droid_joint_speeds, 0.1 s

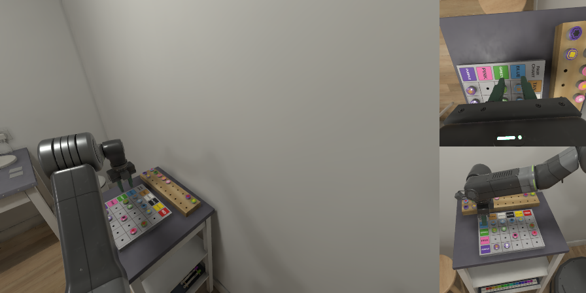R joints 18 59 48 1 70 -19, 691 -266 75, 4 1 -100, 1 -100 -1, 35. Torso joints 397. Camera -107 -69 685, 58 -65 -49, -75 -67 0

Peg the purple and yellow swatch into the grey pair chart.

[0.26, 0.34, -0.70, 0.00, 0.24, -0.26, 0.68, 0.000]
